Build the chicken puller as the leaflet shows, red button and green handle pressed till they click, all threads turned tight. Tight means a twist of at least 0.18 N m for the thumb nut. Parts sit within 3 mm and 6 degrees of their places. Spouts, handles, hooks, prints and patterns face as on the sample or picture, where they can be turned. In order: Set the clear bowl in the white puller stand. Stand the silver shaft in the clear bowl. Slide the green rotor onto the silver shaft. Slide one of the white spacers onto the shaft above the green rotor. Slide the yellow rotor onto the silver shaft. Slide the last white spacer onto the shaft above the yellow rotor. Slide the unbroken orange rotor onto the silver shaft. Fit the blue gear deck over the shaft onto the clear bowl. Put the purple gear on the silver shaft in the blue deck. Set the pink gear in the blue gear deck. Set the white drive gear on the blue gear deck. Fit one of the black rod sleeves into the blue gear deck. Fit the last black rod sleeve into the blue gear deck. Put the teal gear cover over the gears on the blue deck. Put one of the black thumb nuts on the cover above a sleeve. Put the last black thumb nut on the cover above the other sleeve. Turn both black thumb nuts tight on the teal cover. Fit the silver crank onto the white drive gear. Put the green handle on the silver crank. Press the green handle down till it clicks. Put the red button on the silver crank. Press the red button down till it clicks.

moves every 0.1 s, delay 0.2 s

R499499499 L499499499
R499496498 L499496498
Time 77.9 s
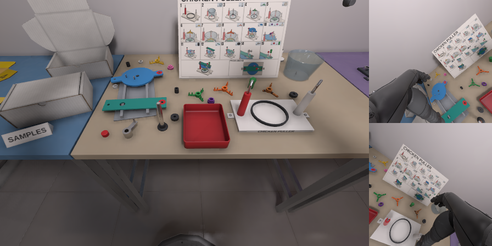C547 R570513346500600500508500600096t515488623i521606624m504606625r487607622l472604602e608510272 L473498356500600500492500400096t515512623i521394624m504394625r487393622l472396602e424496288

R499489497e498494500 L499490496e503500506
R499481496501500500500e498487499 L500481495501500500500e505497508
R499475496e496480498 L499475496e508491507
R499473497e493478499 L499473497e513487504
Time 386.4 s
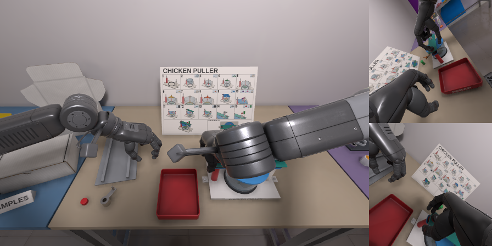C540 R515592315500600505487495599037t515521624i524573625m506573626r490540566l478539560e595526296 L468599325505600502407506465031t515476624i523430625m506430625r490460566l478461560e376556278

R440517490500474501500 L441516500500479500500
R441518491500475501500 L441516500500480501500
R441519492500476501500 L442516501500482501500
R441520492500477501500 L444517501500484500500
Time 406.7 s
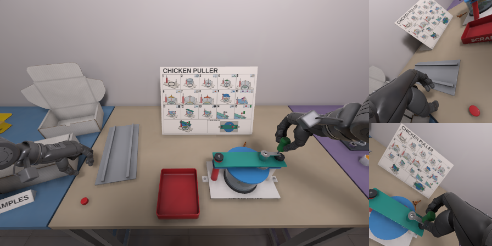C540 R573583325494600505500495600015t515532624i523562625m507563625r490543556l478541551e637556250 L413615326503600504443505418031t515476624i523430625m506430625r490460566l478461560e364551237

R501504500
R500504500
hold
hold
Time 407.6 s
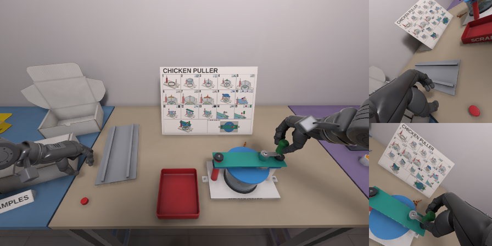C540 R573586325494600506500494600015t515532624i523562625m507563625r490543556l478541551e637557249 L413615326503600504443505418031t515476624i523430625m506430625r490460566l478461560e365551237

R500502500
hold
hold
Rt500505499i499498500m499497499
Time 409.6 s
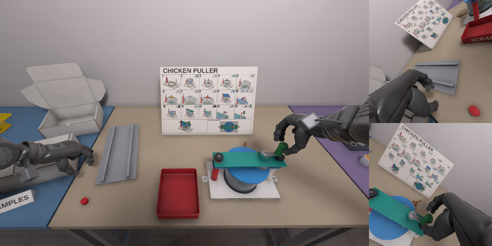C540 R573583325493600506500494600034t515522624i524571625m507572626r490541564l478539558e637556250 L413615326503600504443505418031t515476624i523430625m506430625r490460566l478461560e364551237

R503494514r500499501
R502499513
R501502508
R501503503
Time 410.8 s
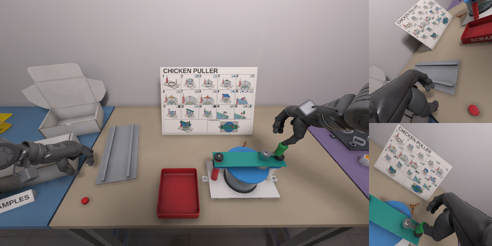C540 R574582331493600506500494600032t514525623i524571625m507572626r490540566l479539559e636557255 L413615326503600505443505418031t515476624i523430625m506430625r490460566l478461560e365551238

Rt505494503
hold
Rt507493503
Rt508492502
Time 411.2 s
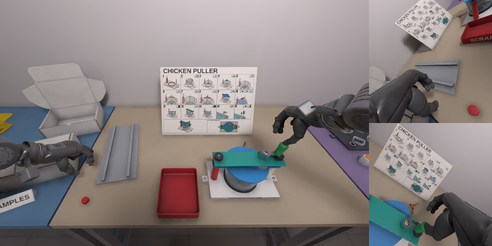C540 R575582332494600506500494600031t511526623i524571625m507572626r490540566l479539559e636557255 L413615327503600505443505418031t515476624i523430625m506430625r490460566l478461560e365551239

R499516500t509492502 L501499501
R499510500t510492502 L502495497500501500500
R499502500t510492502 L504492490500502500500
R502491504501500500500t509493502 L507496473500506500500
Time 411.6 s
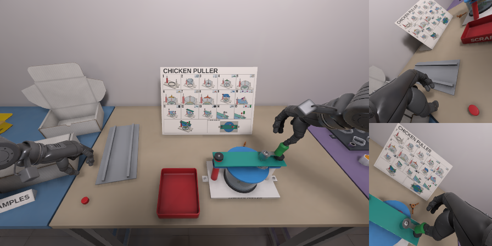C540 R575582332494600505499495600033t512524624i524571625m507572626r490540566l479539559e636557255 L413615326503600504443505418031t515476624i523430625m506430625r490460566l478461560e365551238

R508481508501499499500e499492503 L511505458500510500500
R519480520502498498500t499501500e499492504 L511515454500510500500e504494470
R529486531501496497500t494505499 L510520460500509500500
R534494538500495497500 L506519476500506500500
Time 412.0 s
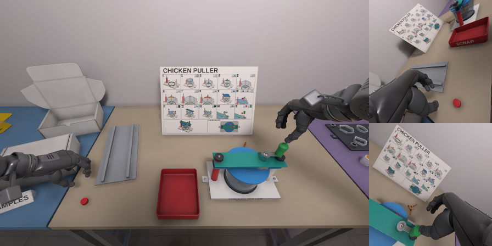C540 R577576334495600505498495600040t522517626i524571625m507572626r490540566l479539559e635556256 L416615313503600505435505424031t515476624i523430625m506430625r490460566l478461560e365548228

R533497538500495497500t496503499 L503515491499503500500
R525498529 L501510500
R516497518501499498500t499501499 L500506501
R508497508
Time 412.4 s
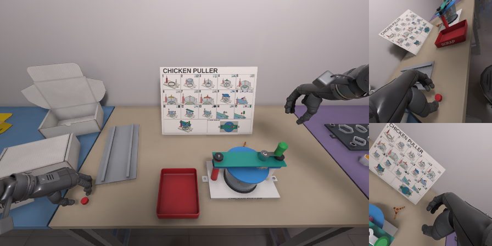C540 R590574349498600505491495600035t515522625i524571625m507572626r490540566l479539559e633555260 L418623304503600504430505429031t515476624i523430625m506430625r490460566l478461560e366547223

hold
R500499500500500500500
hold
hold
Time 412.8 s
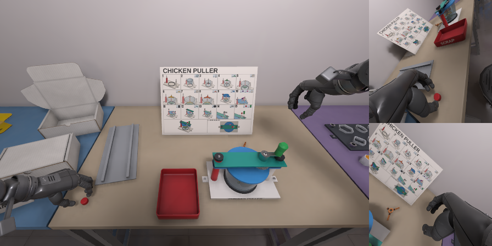C540 R593573352500600505491495599034t515522624i524571625m507572626r490540566l479539559e633555262 L418624304503600504430505429031t515476624i523430625m506430625r490460566l478461560e366547223

hold
hold
L500500501
L499500501
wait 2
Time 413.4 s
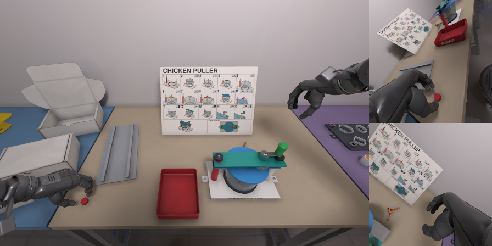C540 R593573352500600505491495599034t515522624i524571625m507572626r490540566l479539559e632555262 L418624304503600504430505429031t515476624i523430625m506430625r490460566l478461560e366547223

hold
L500506500
L500512500
L500513500
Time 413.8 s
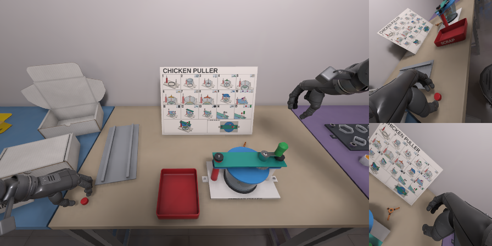C540 R593573352500600505491495599034t515522624i524571625m507572626r490540566l479539559e632555262 L418624304503600504430505429031t515476624i523430625m506430625r490460566l478461560e366547223

L500509501
L500506500
L500504500
hold
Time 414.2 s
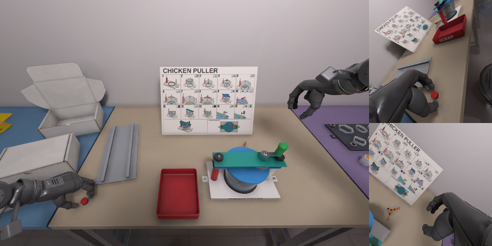C540 R593573351500600505491495599034t515522624i524571625m507572626r490540566l479539559e633555262 L417629304503600504430505429031t515476624i523430625m506430625r490460566l478461560e365547226

hold
Lt500497500i500502500m500502500
Lt500495500i500504500m500508500
Li500504500m500506500
Lt500496500i500505500m500504500
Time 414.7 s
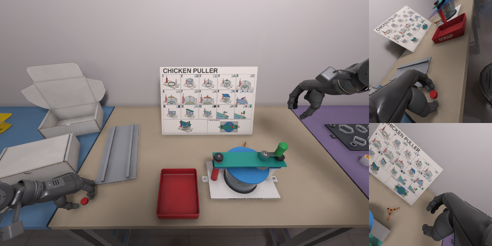C540 R593573352500600505491495599034t515522624i524571625m507572626r490540566l479539559e632555262 L417630304503600504430505429029t515475624i523431625m506431625r490460566l478461560e365547226

Lt500496500i500505500m500504500
Lt500496500i500505500
Lt500499500i500501500m501500500
Lt500493498i500502499m500502499r500500499l501500499
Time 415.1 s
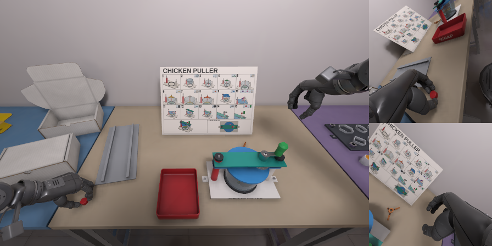C540 R593573352500600505491495599034t515522624i524571625m507572626r490540566l479539559e632555262 L417630304503600504430505429018t515470624i524437625m506438625r490460566l478461560e365547226

Lt501487496i499505498m500505498r500500497l501500497
Lt501484495i499508498m499507497
Li499508498r500500497l501500497
Li499509497m500508497r500500497l501499497
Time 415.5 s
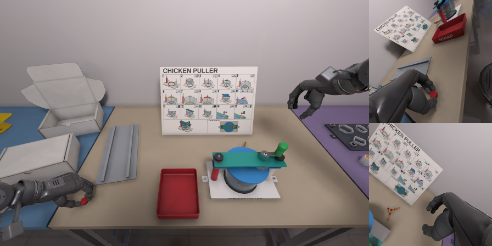C540 R593573352500600505491495599034t515522624i524571625m507572626r490540566l479539559e632555262 L417630304503600504430505429014t515468624i524438625m506439625r490460564l479461558e365547226

Lt502485495
Li498509497r500500497l500500498
Lr500500497l500500498
hold
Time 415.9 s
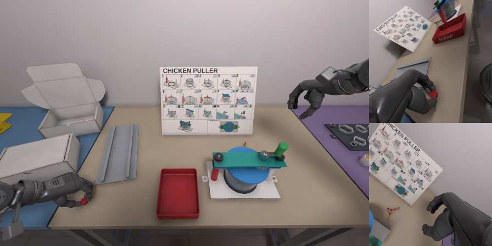C540 R593573352500600505491495599034t515522624i524571625m507572626r490540566l479539559e632555262 L417630304503600504430505429013t515467624i524439625m506440625r490460561l479460555e365547226

L501493502r500499498l500499498
R500500500 L505486507
L518481520500499500500
L532481532500498500500r499499499l500499499
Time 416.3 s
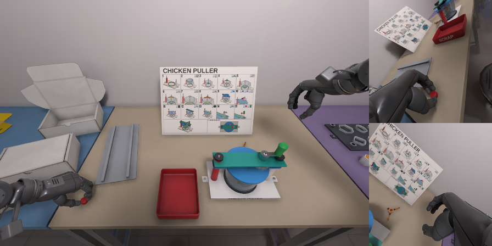C540 R593573352500600505491495599034t515522624i524571625m507572626r490540566l479539559e633555262 L418628305503600504430505429013t516467624i524439625m506440625r491460558l479460552e365547226

L543481539500497500500
L548481539500497500500
L552481536500496500500r500498499
L554481533501496500500
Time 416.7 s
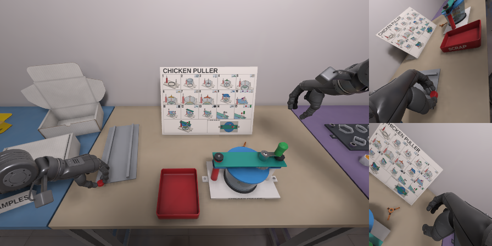C540 R593573351500600505491495599034t515522624i524571625m507572626r490540566l479539559e633555262 L432620318503600504432505427013t516467624i524439625m506440625r490459557l478459551e364551239

L556480529501496500500e519507564
L558480527501495499500e527506565
L558481524500495500500e534504564
L560482520500495500500e539504561
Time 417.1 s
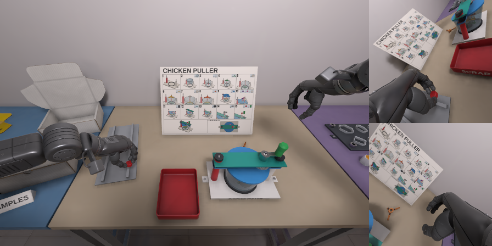C540 R593573351500600505491495599034t515522624i524571625m507572626r490540566l479539559e632555262 L454612331503600504436505424013t516467624i524439625m506440625r490457556l478459551e370557266

L561481517501495500500e544500557
L561481514501495499500e550499552
L562481510500495499500e552495547
L563482507500495500500
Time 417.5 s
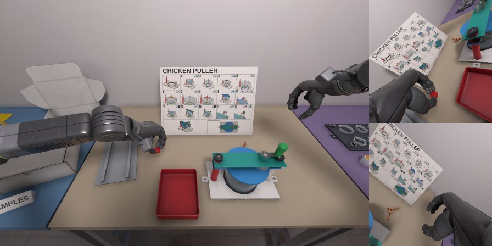C540 R593574351500600505491495599034t515522624i524571625m507572626r490540566l479539559e632555261 L479605340502600504442505419013t516467624i524439625m506440625r490457556l478459551e386558292

L563482503501495500500
L563482500501495500500
L562482496501496500500e564489524
L562482493501496500500e565487518
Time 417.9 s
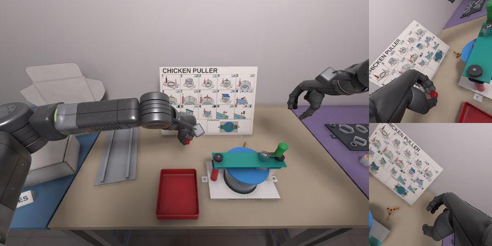C540 R592574351500600505491495599034t515522624i524571625m507572626r490540566l479539559e632555261 L506598343502600504448505415013t516467624i524439625m506440625r490457556l478459551e409556310

L561484489500496499500e565489512
L561484485500496499500e566489506
L560486480501496500500e567488500
L558485476501497500500e563480494
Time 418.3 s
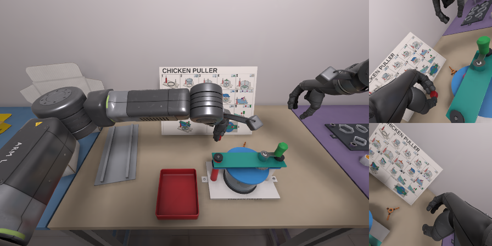C540 R592573351499600505491495599034t515522624i524571625m507572626r490540566l479539559e632554261 L532591340502600504453505412013t516467624i524439625m506440625r490457556l478459551e436550318

L554490471500497500500e560477489
L547492471t501486496e550484487
L531497476501499499500e536494489
L515502484
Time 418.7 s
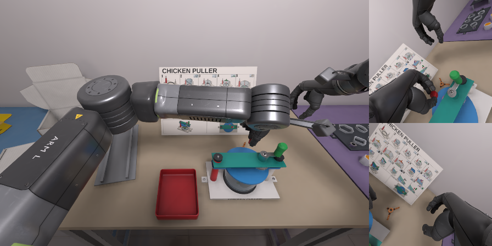C540 R592574351499600505491495599034t515522624i524571625m507572626r490540566l479539559e631555261 L556586330501600505458505410013t516467624i524439625m506440625r490457556l478459551e463544316

L503503493
L499504497
hold
Lt501487496i499508498
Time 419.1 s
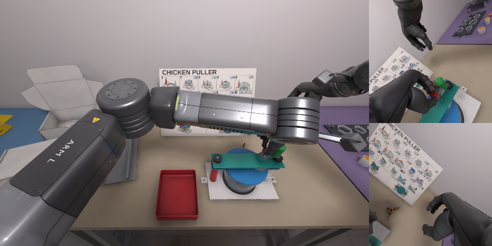C540 R592575352499600505491495599034t515522624i524571625m507572626r490540566l479539559e631555262 L563589325502600505458506409013t516467624i524439625m506440625r490457556l478459551e472544314

hold
L499499499t501488496
Lt501489496i499507497m499506497
Lt500490497i499506498
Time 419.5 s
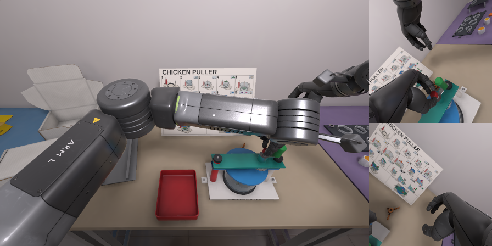C540 R592575352499600505491495599034t515522624i524571625m507572626r490540566l479539559e631555262 L563589325502600505458506409013t516467624i524439625m507440625r490457556l478459551e472544314

L498498499
L497498498t501486496i498507498m500507497
Li498508497
L498499499t501485495m500508497
